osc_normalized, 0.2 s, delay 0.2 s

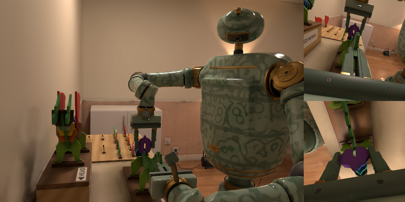R 422 -86 150, 0 0 -100, 99 -17 0, 55. L 462 144 160, -17 -98 1, -98 17 0, 6. Base. Camera 745 693 428, -40 -91 -12, -92 40 4

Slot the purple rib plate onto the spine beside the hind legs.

[0.000, -0.002, -0.034, 0.000, 0.000, 0.000, 0.18, 0.000, 0.000, 0.000, 0.000, 0.000, 0.000, 1.00, 0.000, 0.000, 0.000]
